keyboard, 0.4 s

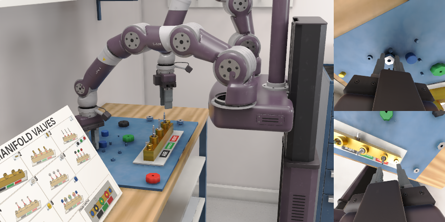R -10 442 1504, 0 100 -1, -32 0 95, 40. L -281 559 1371, 0 100 0, 73 0 69, 27. Base. Camera 590, -1 30 95, 100 2 0

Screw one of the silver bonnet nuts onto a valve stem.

R> d29 f22 w76 e1 x1 L> x4
